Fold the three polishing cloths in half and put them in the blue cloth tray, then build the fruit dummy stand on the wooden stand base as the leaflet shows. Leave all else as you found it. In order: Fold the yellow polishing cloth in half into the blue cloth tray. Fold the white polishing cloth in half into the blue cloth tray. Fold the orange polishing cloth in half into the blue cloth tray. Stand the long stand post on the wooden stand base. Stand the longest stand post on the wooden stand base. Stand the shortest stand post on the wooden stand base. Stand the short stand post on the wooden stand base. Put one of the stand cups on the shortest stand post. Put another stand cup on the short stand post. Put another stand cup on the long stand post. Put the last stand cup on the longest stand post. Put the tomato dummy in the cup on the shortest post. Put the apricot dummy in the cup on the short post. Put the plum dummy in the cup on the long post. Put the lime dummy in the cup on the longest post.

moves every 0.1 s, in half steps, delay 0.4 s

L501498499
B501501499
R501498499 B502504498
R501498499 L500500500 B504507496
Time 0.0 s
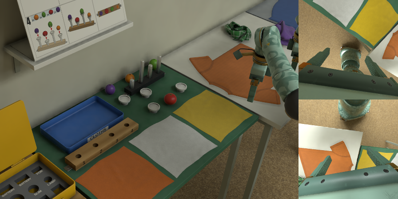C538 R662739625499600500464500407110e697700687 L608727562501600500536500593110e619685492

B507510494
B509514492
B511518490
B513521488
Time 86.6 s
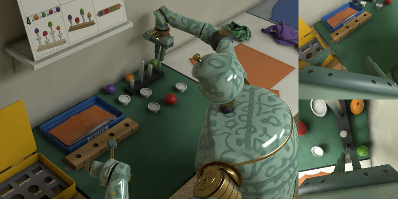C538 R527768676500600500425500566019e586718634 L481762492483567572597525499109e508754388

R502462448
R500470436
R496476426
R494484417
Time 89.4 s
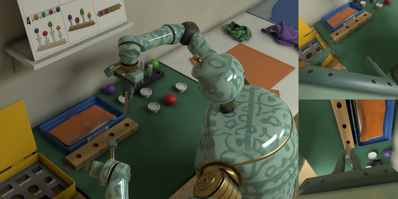C538 R492752575501600500425500566019e547704621 L481762492483567572597525499109e507754388

R442504431
R439506431
R439508431
R443510433
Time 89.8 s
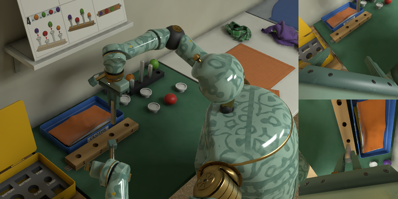C538 R480752560501600500425501566019e533704609 L481762492483567572597525499109e507754388

R446514436
R452520443
R456526451
R463528458
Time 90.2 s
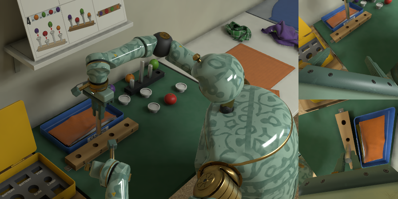C538 R468754546500600500425500566019e521704594 L481762492483567572597525499109e507754388

R471528464
R484518479
R495506491
hold
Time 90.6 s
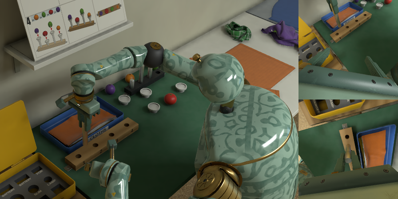C538 R457757534500600500425500566019e514706579 L481762492483567572597525499109e507754388

hold
R501506499
R501514499
R500518500
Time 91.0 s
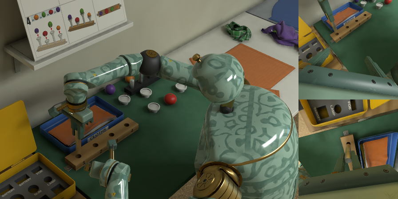C538 R453761529500600500425500566019e512709572 L481762492483567572597525499109e507754388

R500516500
R501512499
R503510500
R503510500
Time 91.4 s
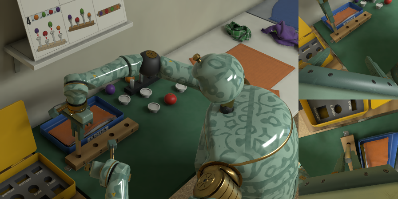C538 R453763529500600500425500566019e512710572 L481762492483567572597525499109e508754388

R500510500
R501510499
R501512499
R503512500
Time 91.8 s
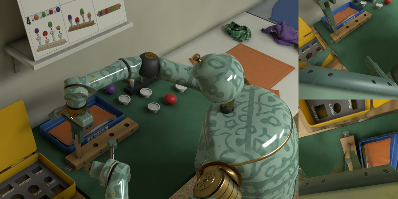C538 R453766529500600500425500566019e511712573 L481762492483567572597525499109e507754388

R503512500
R503512497
R503510497
R503506497
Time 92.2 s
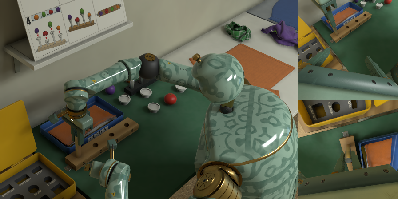C538 R453769529499600500425499566019e511713573 L481762492483567572597525499109e507754388

hold
hold
R501502499
R501504499
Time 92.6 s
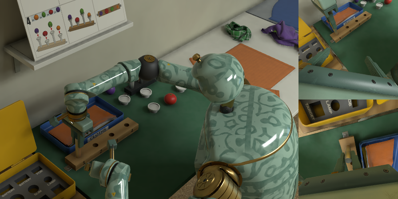C538 R453772529499600501425499566019e511715573 L481762492483567572597525499109e507754388

R501508499
R501510499
R501514499
R501516499
R501520499
R501522499
hold
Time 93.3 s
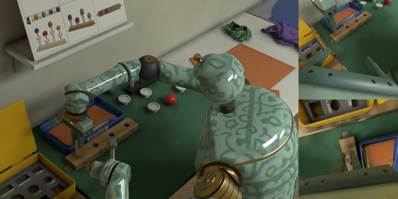C538 R453772529499600500425499566019e511715573 L481761492483567572597525499109e508754388

hold
R501514499
R503508500
R503502500
R501498499
R501494499
R501490499
hold
